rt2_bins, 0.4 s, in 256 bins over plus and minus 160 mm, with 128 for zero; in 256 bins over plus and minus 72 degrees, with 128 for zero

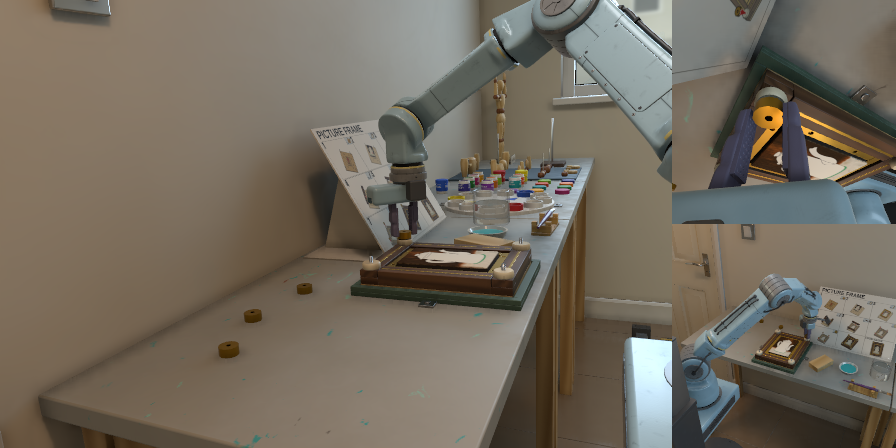R 545 -299 70, 1 1 -100, -73 -68 -1, 25. Base. Camera 203 691 304, 44 -87 -20, -90 -43 -7

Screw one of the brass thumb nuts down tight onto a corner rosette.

0 127 130 128 128 128 112 255 128 128 128
